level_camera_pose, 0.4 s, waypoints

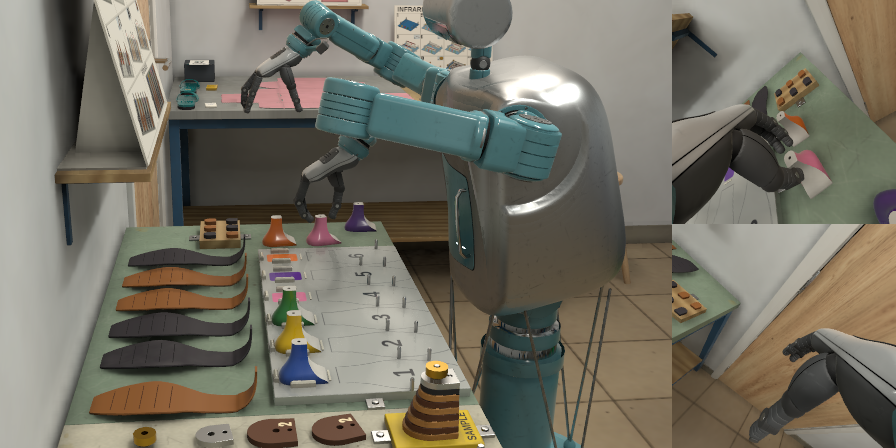R -138 392 1978, 0 100 0, -99 0 -12, 96, tips 15 -12 123, 24 105 124, 6 106 125. L -22 541 1658, 0 100 0, 95 0 31, 34, tips 16 -22 124, 24 -71 126, 6 -71 125. Base. Camera 602, 1 32 95, 100 -2 0
R466598744500600500401500488096t500500500i500500500m500500500 L495635665500600500595500531034t500500500i500500500m500500500 B500500500

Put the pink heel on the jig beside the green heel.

L495637665500600500595500531034m500501500
